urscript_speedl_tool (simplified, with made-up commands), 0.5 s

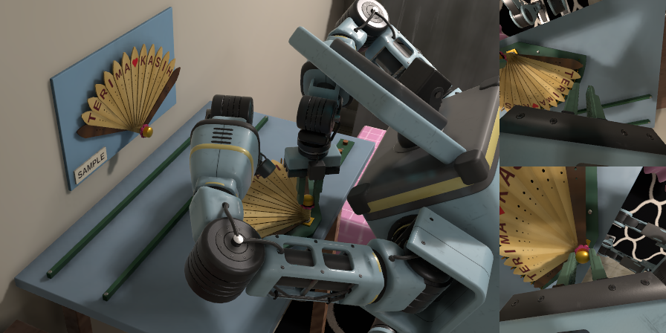R 152 820 1079, 0 100 0, 99 0 17, 24. L -15 756 958, 0 100 1, -82 1 -58, 14. Base. Camera 1700, 2 57 82, 100 -3 0

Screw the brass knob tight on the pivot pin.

right: speedl(in_tool([0.000, 0.000, 0.000, 0.00, 0.00, -0.01]), a=5)
right: rq_move(165)
left: speedl(in_tool([0.000, 0.000, 0.000, 0.00, 0.00, 0.00]), a=5)
left: rq_move(221)
set_base([0.000, 0.000, 0.000])
